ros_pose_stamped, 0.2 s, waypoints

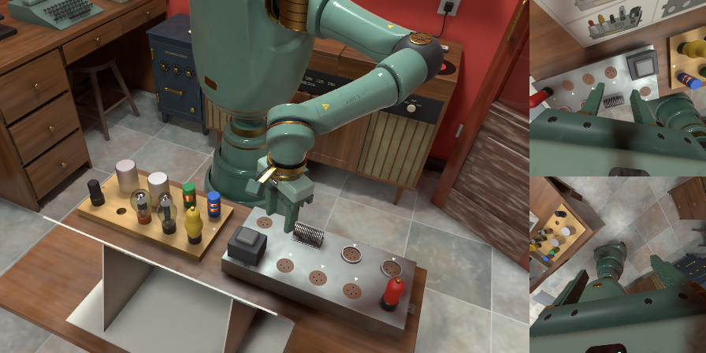R 397 -185 465, 0 0 -100, 0 -100 0, 110. L 346 523 169, 1 1 -100, -6 -100 -1, 47. Base. Camera 761 914 768, -51 -55 -66, -76 65 6
right_pose: {position: {x: 0.3971, y: -0.1850, z: 0.4646}, orientation: {x: 1.000, y: 0.000, z: 0.000, w: 0.000}}
right_gripper: {position: 0.1100}
left_pose: {position: {x: 0.3459, y: 0.5230, z: 0.1692}, orientation: {x: -1.000, y: 0.031, z: -0.003, w: 0.005}}
left_gripper: {position: 0.0466}
base: {forward: 0.0000, left: 0.0000, turn_left: 0.000}

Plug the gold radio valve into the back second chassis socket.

right_pose: {position: {x: 0.3974, y: -0.1850, z: 0.4643}, orientation: {x: 1.000, y: 0.000, z: 0.000, w: 0.000}}
left_pose: {position: {x: 0.3710, y: 0.4738, z: 0.1637}, orientation: {x: -0.999, y: 0.039, z: -0.003, w: 0.000}}
